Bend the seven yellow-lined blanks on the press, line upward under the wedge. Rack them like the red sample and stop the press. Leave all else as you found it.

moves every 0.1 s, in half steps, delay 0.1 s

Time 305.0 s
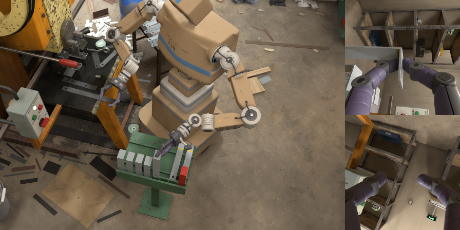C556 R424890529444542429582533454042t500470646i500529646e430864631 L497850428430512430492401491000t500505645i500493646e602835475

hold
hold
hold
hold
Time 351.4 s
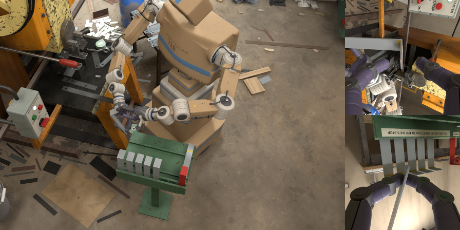C556 R454882480523524406597488520000t500495645i500508646e441859603 L455835475416543533454411498036t500527646i500474647e564811473

hold
hold
hold
hold
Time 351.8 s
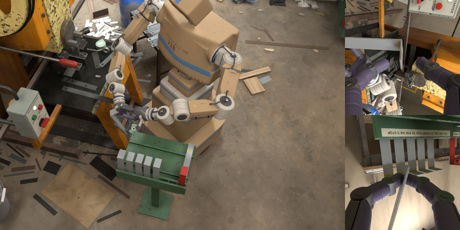C556 R454882480523524406597488520000t500495645i500508646e441859603 L455835475416543533454411498036t500527646i500474647e564811473

hold
hold
L486508505500502502500t500496500i500504500
L477516510500502504500t500495500i500505500
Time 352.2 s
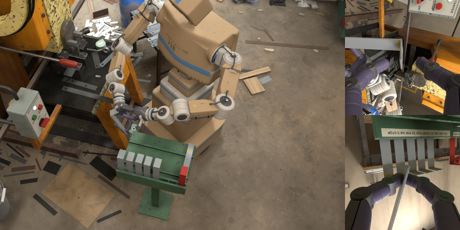C556 R454882480523524406597488520000t500495645i500508646e441859603 L455835475416543533454411498036t500527646i500474647e564811473

L467524517502504504500t500495500i500506500
L463526519502504504500t500495500i500506500
L463524517t500495500i500506500
L469518513t500495500i500506500
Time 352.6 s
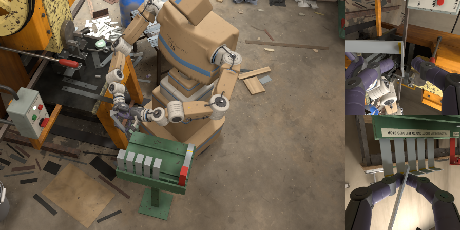C556 R454882480523524406597488520000t500495645i500508646e441859603 L449839478416540536457410498022t500520646i500481647e559814474

L479510508t500495500i500506500
L486508503t500495500i500506500
Lt500495500i500506500
L494504500t500495500i500506500
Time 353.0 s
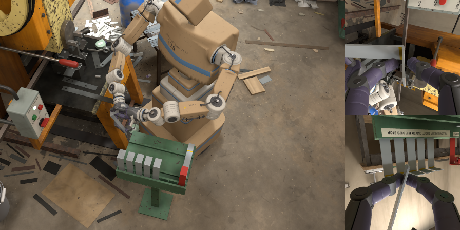C556 R454882480523524406597488520000t500495645i500508646e441859603 L445841480416540536457410498011t500514646i500487647e555816475

L496502500t500495500i500506500
Lt500495500i500506500
Lt500497498i500506497
Lt500486492i500521487
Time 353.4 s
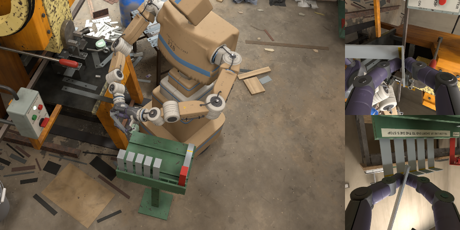C556 R454882480523524406597488520000t500495645i500508646e441859603 L445841480416540536457410498000t500510647i500493647e555816475

Lt500476485i500534475
Lt500472482i500538471
Lt500473483i500537472
hold
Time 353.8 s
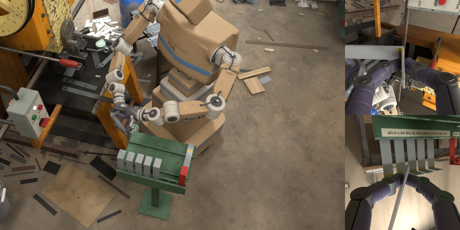C556 R454882480523524406597488520000t500495645i500508646e441859603 L445841480416540536457410498000t500508645i500495645e555816475

hold
hold
hold
hold
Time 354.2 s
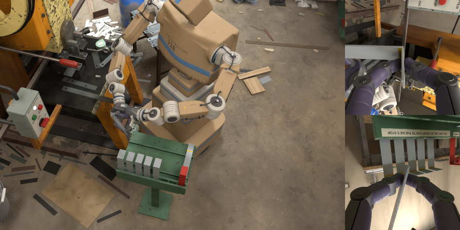C556 R454882480523524406597488520000t500495645i500508646e441859603 L445841480416540536457410498000t500508645i500495645e555816475

hold
Rt500525485i500462472
R498502502t500513494i500479489
Rt500499500i500500501
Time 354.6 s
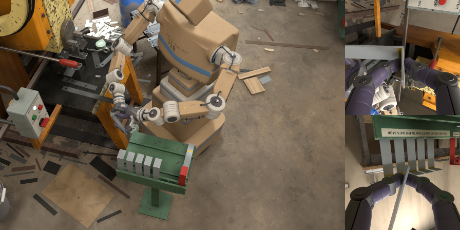C556 R454882480523524406597488520000t500495645i500508646e441859603 L445841480416540536457410498000t500508645i500495645e555816475

Rt500498500i500502500
R496502502t500496499i500504499
R497500508t500488499i500511499 L500498498500498500500
R495500514t500475499i500522499 L506492494500494502500
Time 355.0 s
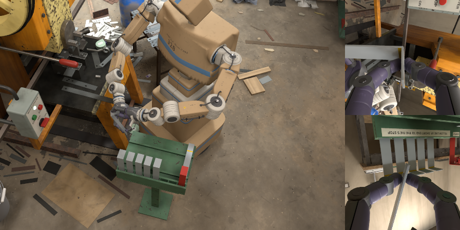C556 R454882480523523405597488520004t500491645i500511646e441860604 L445841480416540536457410498000t500508645i500495645e555816475

R490498527500502500500t500481501i500516501 L521492484498488504500
R485496539502504502500t500490501 L538496477494480504500
R478498554504508506500 L558502469494472506500
R473500562505514508500 L569506464493466507500
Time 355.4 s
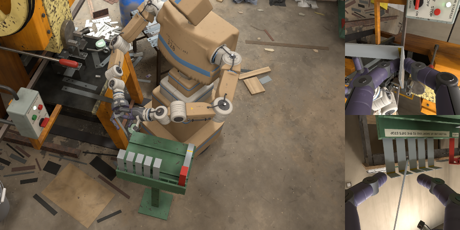C556 R452881487520525405598489518042t500470646i500528647e438862609 L451839476411538525460409496000t500507644i500495645e563817472

R467504567507520511500 L575512464493464507500
R461508567509524513500 L577516462493462509500
R461514563511528515500 L575518462493462509500
R459518559514530519500 L577518462493462509500
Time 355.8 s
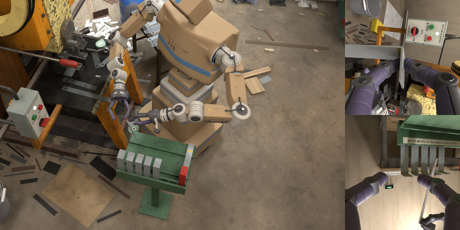C556 R445882501503532405600497502042t500470646i500529647e433865624 L468842467406533497467406491000t500507644i500495645e584823470

R458518557514532519500 L577518462493464507500
R458518554512532519500e503510516 L575518462493464507500
R458520555514534519500 L575518460493462507500
R460520553514532519500 L575518462493462509500
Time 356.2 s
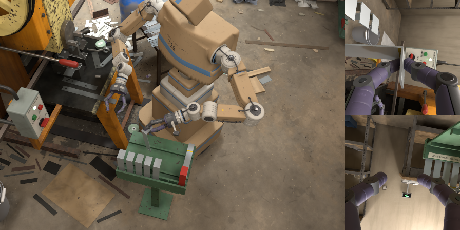C556 R436885514476539411597512480042t500470646i500529647e432867633 L486845458408527470476404488000t500507644i500495645e602826473

R462520551514532519500 L575516460493462509500
R462518547511530517500 L573518458493462507500
R465516539509526515500 L562516453493464507500
R468514531509520511500 L552516446493468507500
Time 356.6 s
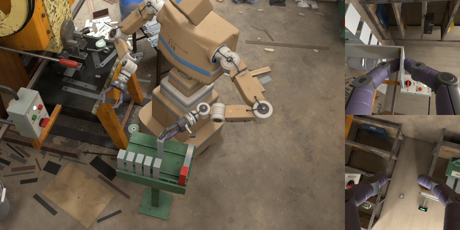C556 R429888525453542422588527461042t500470646i500529647e433868635 L503848448419519445485402488000t500507644i500495645e613828478

R474512522507514509500 L535516435494474504500
R481508512502510506500 L514512429494480504500e502502502
R486506501 L495506434e494496496
L485504443498494502500
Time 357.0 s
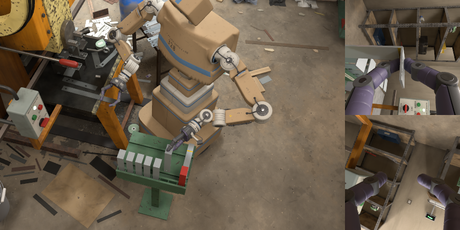C556 R425890530444542428583533455042t500470646i500529647e432867632 L509851434429514431490401490000t500507644i500495645e615830479

L485504461500498500500
L486502477
hold
hold
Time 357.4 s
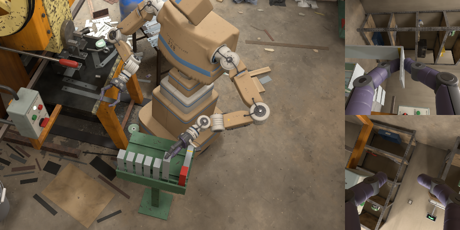C556 R425890530444542429583533454042t500470646i500529647e432867632 L507851426430513430491401490000t500507644i500495645e611831477

hold
hold
hold
R490502497
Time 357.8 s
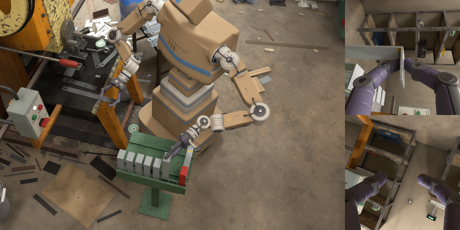C556 R425890530444542429583533454042t500470646i500529647e432867632 L507851426430514430491401490000t500507644i500495645e611831477

hold
hold
hold
hold
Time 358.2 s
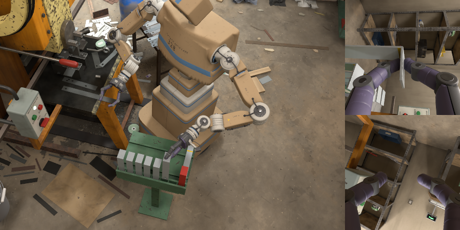C556 R424890529444542429583533454042t500470646i500529647e432867632 L507851426430514430491401490000t500507644i500495645e611831477

hold
hold
hold
hold
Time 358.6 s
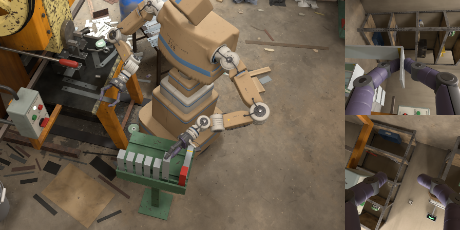C556 R425890529444542429583533454042t500470646i500529647e432867632 L507851426430514430491401490000t500507644i500495645e611831477

hold
hold
hold
hold
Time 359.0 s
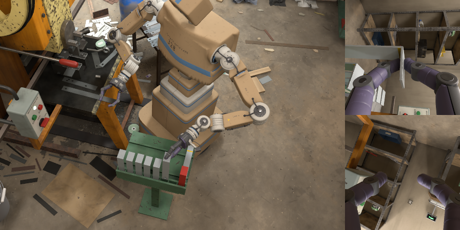C556 R425890529444542429583533454042t500470646i500529647e432867632 L507851426430514430491401490000t500507644i500495645e611831477

L496504498
L494510498502500500500
L494520498
L494528500502500500500
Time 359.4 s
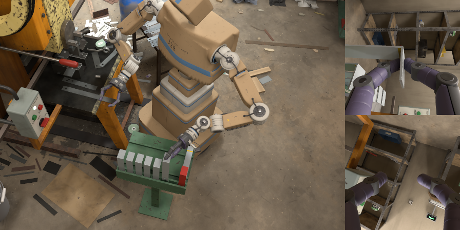C556 R425890529444542429583533454042t500470646i500529647e432867632 L507852426430514430491401489000t500507644i500495645e611831477

L496536500
L496542500
L496552500
R492504499 L498562502
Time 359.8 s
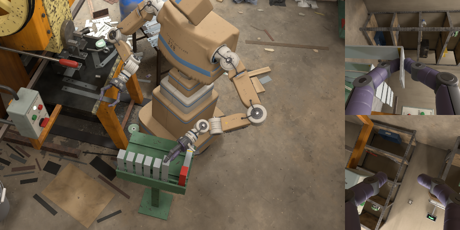C556 R425889529444542429583533454042t500470646i500529647e432867632 L507860426430514430491401489000t500507644i500495645e609834477

L498558502
L498548502t500474484i500538471
L496534502
L496522502
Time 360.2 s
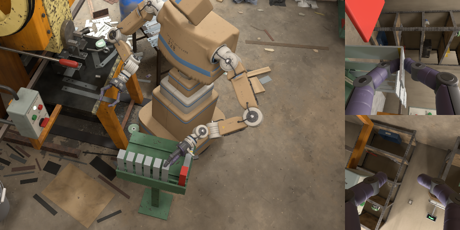C556 R424890529444542429583533454042t500470646i500529647e432867632 L507872426430515431491401489000t500507644i500495645e607840478

hold
hold
hold
hold
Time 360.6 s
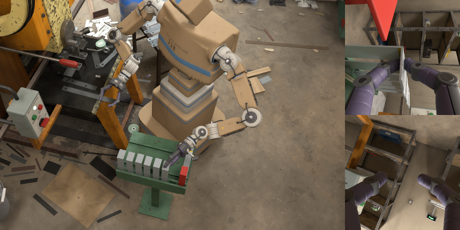C556 R424890529444542429583533454042t500470646i500529647e432867632 L507873426430514430491401489000t500507644i500495645e606841478

hold
L498500502
hold
L498500500
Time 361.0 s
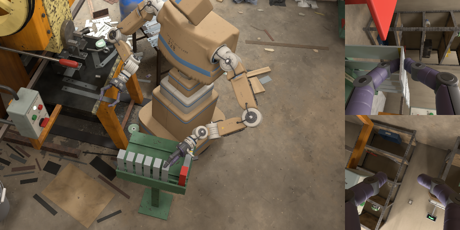C556 R424890529444542429583533454042t500470646i500529647e432867632 L507873426430514430491401489000t500507644i500495645e606841478

L498500500
hold
hold
Lt500476486i500535475
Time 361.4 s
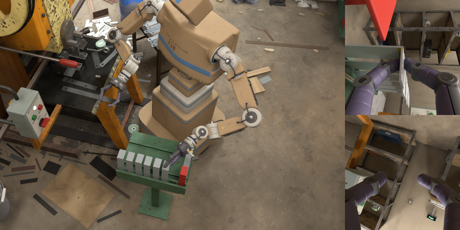C556 R424890529444542429583533454042t500470646i500529647e432867632 L507873426430514430491401489000t500507644i500495645e606841478

L498504500t500489495i500518491
Lt500501500i500500501
Lt500503500i500498500
L500500506t500504499i500496499
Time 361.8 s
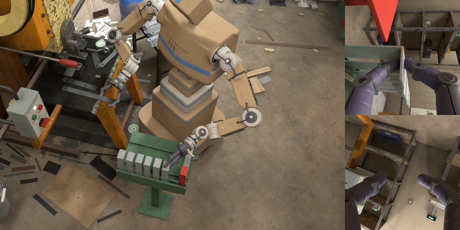C556 R424890529444542429583533454042t500470646i500529647e432867632 L507873426430514430491401489000t500509645i500493647e606841478

L509498513t500513500i500485499
L522498526500502500500t500514501i500481499
L533500539500504500500t500510501i500485500
L544506555498508502500i500494501
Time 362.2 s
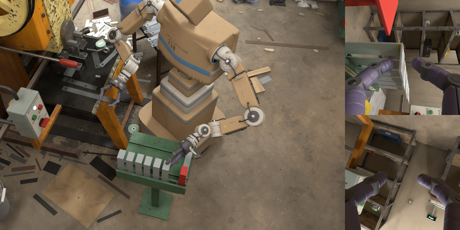C556 R424890529444542429583533454042t500470646i500529647e432867632 L511873430429514431491401489027t500522645i500479646e609840479

L551514566498512502500
L558528576496518504500
L558540578494522506500
L557548580495526508500
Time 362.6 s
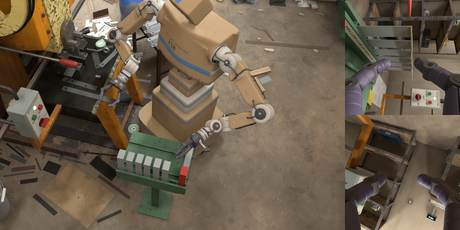C556 R424890529444542429583533454042t500470646i500529647e432867632 L521875443423513437492401490032t500524646i500476647e619838483

L557552584495528508500
L555554584493530507500
L553554582493530507500e509518513
L548550574494526506500
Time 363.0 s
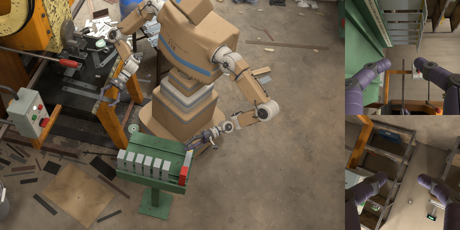C556 R424890529444542429583533454042t500470646i500529647e432867632 L535887462411505455496400497032t500524646i500476647e625838487

L537538561496522506500
L525528542498516504500
L512518525498510502500
L505508512
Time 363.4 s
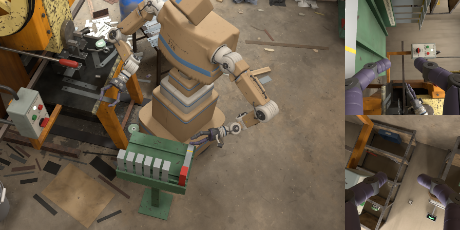C556 R425890529444542429583533454042t500470646i500529647e432867632 L543894474405501468499400499032t500524646i500476647e625843490

L498502504
hold
hold
hold
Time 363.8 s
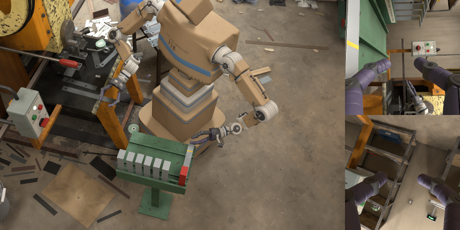C556 R424890529444542429583533454042t500470646i500529647e432867632 L543894475405500469500400500032t500524646i500476647e625844490

hold
hold
hold
L501508512500496500500e509516515
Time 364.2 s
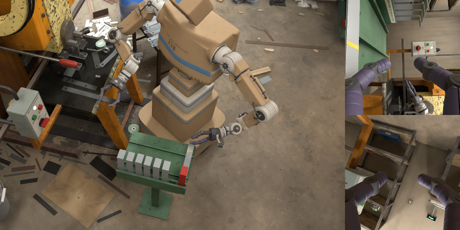C556 R424890529444542429583533454042t500470646i500529647e432867632 L543894475405500469500400500032t500524646i500476647e625844490

L506516524500492500500e512528525
L513530537500488500500e509544535
L514542545500486500500e506558546
L511554539500488500500e506564554
